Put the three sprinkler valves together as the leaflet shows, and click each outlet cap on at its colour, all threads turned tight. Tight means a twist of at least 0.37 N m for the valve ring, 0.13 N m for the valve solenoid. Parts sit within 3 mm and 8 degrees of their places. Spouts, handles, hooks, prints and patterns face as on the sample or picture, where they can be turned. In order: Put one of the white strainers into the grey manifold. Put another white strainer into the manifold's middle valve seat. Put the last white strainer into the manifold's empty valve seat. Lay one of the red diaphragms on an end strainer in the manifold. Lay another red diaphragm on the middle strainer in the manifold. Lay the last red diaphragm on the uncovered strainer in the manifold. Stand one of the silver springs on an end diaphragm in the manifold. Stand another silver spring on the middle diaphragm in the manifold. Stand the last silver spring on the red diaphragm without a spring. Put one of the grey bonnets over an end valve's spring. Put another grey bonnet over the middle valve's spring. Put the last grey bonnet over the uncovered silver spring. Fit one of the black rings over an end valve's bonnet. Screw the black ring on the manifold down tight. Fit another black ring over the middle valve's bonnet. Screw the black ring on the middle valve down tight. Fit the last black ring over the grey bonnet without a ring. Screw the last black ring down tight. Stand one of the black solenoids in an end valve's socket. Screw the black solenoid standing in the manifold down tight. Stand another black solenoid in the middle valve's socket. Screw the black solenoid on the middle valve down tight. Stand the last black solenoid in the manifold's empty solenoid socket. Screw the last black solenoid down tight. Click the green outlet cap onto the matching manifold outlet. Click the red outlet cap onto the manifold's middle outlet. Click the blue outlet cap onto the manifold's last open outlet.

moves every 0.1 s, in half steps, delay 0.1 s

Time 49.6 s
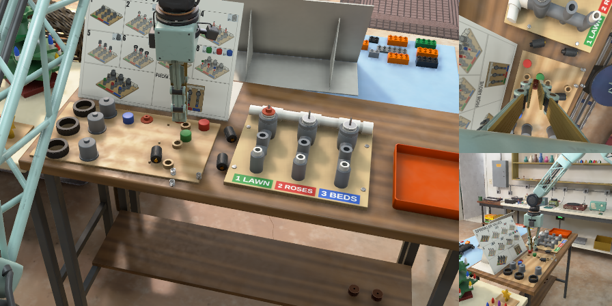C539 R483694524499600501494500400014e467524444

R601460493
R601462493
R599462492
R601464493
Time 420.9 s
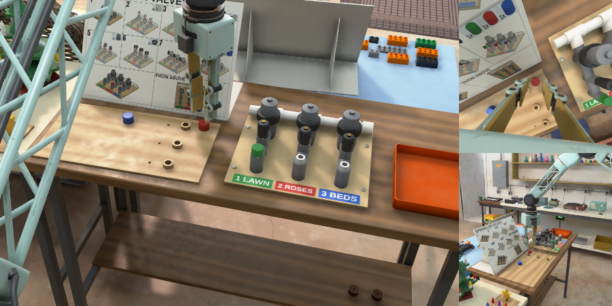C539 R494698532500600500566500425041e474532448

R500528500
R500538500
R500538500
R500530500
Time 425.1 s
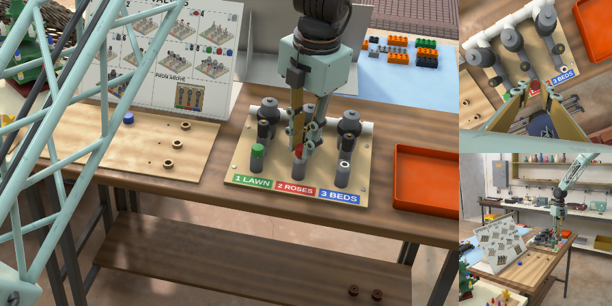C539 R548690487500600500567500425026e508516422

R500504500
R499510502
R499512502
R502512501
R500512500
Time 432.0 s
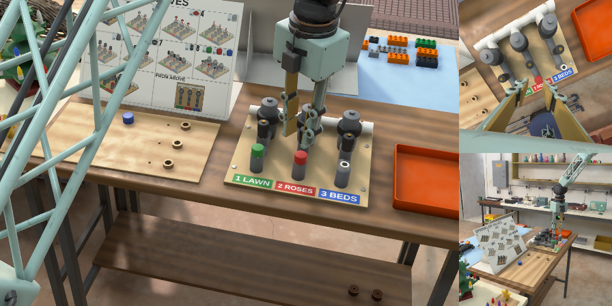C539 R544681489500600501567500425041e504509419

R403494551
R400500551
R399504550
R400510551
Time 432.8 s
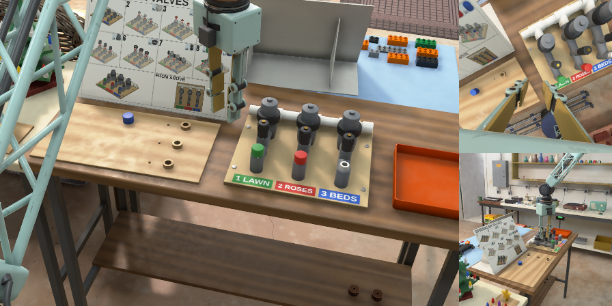C539 R504681509501600499566499425041e479511431

R403520551
R402520549
R402522549
R403520548
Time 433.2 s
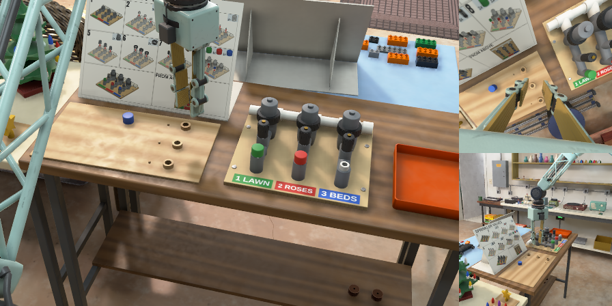C539 R484685519501600499566499425041e466516439

R402520549
R404522549
R407522548
R415526544
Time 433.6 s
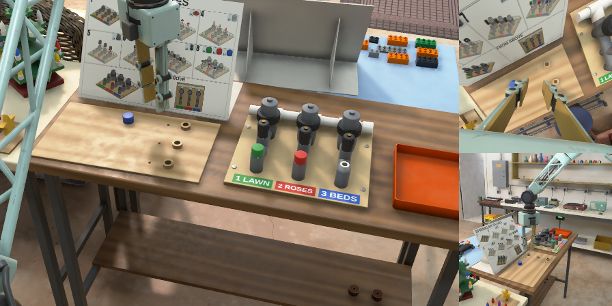C539 R463689530501600499566499425041e454523445

R429530537
R449530526
R471526514
R489518505
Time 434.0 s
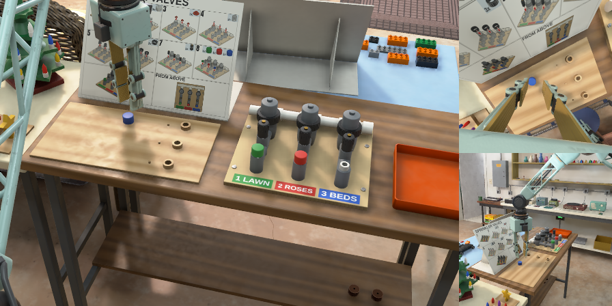C539 R448695537501600499566499425041e445531451

R499510502
hold
hold
R501498498
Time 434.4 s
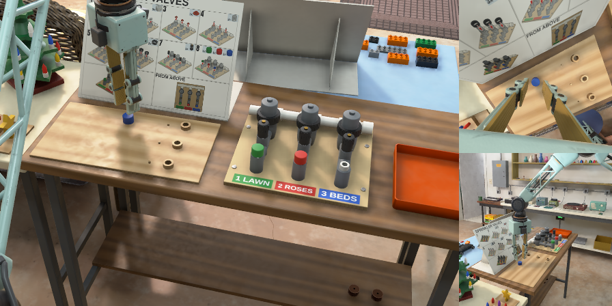C539 R446698538500600500567500425041e444532452

hold
hold
R500510500
R500522500
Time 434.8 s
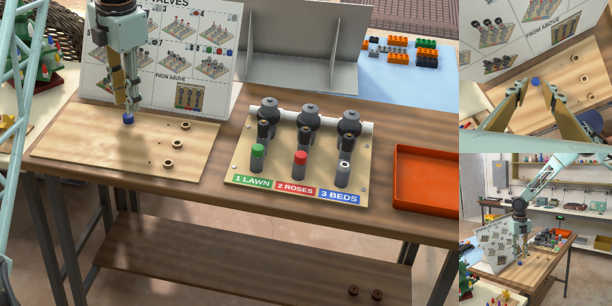C539 R447698538500600500567500425041e444532452

R500534500
R500538500
R500534500
R500526500
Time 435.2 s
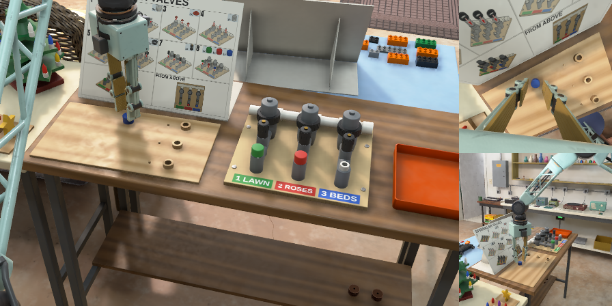C539 R447703538500600500567500425041e444536454

R500512500
hold
hold
hold
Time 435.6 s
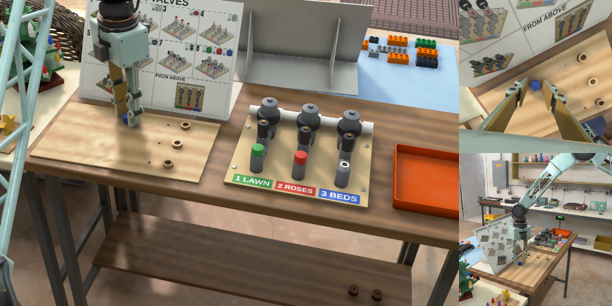C539 R447707538500600500567500425041e444538455

R500500500500500500477
hold
hold
hold
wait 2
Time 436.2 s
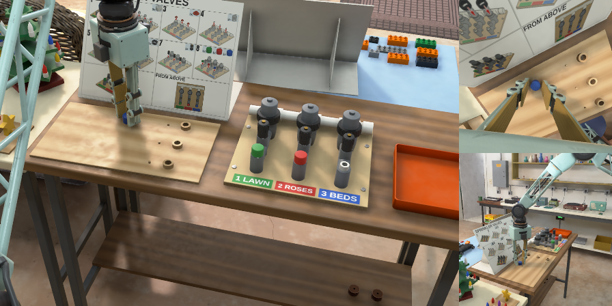C539 R447707538500600500567500425031e444538455

hold
hold
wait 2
R504486498
R511472495
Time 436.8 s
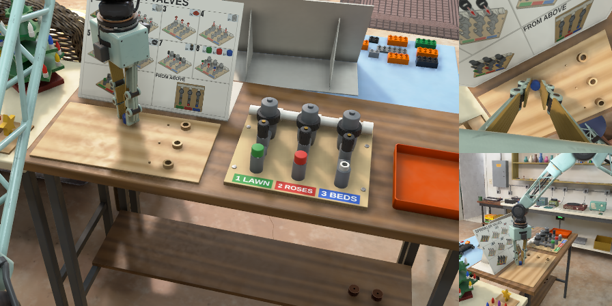C539 R447707538500600500567500425026e444538455

R534456485
R559452473
R583454462
R594460457
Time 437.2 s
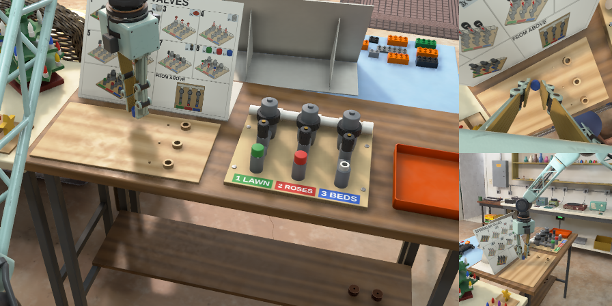C539 R455698534500600501567501425026e448531451

R600466456
R601468454
R603466454
R602468453
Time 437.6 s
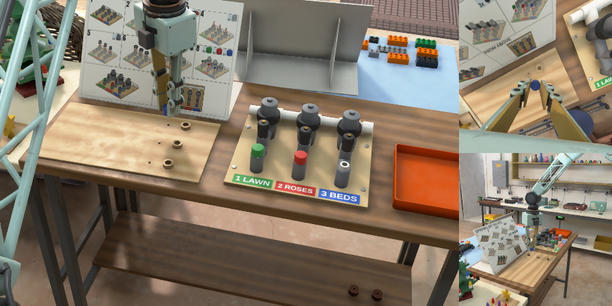C539 R476691525499600501567502425026e462522444

R601468454
R601468454
R602468456
R602466456
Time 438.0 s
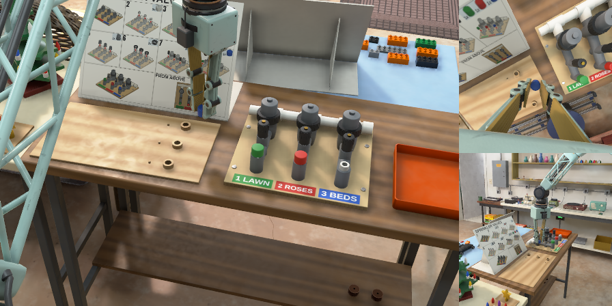C539 R497684515499600501567501425026e474515436

R603472454
R603478454
R605484452
R605492452
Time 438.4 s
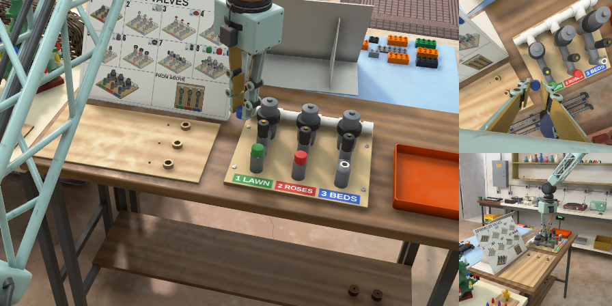C539 R519678505499600501567501425026e487511428

R605500452
R603502454
R605502452
R606504453
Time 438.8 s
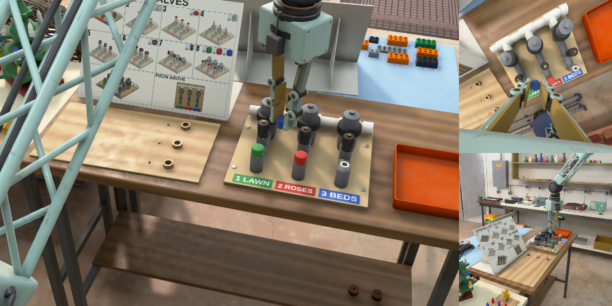C539 R541678495499600501567501425026e499510422

R606506453
R603506454
R594512457
R577522465
